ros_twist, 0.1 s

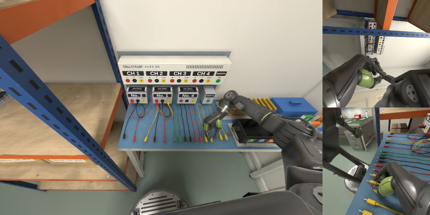R 366 -327 24, -65 4 -76, 15 99 -7, 4, tips 15 33 124, 16 61 126, 6 43 74, -10 40 66, -21 39 60. L 70 211 48, -6 -75 66, -96 22 15, 10, tips 15 -34 125, 21 -59 126, 4 -59 126, -13 -60 122, -28 -62 109. Base. Head -9 49. Camera 97 -13 610, 65 -10 -75, -15 -99 0

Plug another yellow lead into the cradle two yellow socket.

right_twist: {linear: {x: 0.000, y: 0.002, z: -0.036}, angular: {x: 0.00, y: 0.00, z: 0.00}}
right_gripper: {position: 0.005}
right_thumb: {thumb_x: 0.000, thumb_y: 0.000, thumb_z: 0.000}
right_index: {index_x: 0.000, index_y: 0.000, index_z: 0.000}
right_middle: {middle_x: 0.000, middle_y: 0.000, middle_z: 0.000}
right_ring: {ring_x: 0.000, ring_y: 0.000, ring_z: 0.000}
right_little: {little_x: 0.000, little_y: 0.000, little_z: 0.000}
left_twist: {linear: {x: 0.000, y: 0.000, z: 0.000}, angular: {x: 0.00, y: 0.00, z: 0.00}}
left_gripper: {position: 0.010}
left_thumb: {thumb_x: 0.000, thumb_y: 0.000, thumb_z: 0.000}
left_index: {index_x: 0.000, index_y: 0.000, index_z: 0.000}
left_middle: {middle_x: 0.000, middle_y: 0.000, middle_z: 0.000}
left_ring: {ring_x: 0.000, ring_y: 0.000, ring_z: 0.000}
left_little: {little_x: 0.000, little_y: 0.000, little_z: 0.000}
cmd_vel: {linear: {x: 0.000, y: 0.000}, angular: {z: 0.00}}
head: {pan: 0.00, tilt: 0.00}
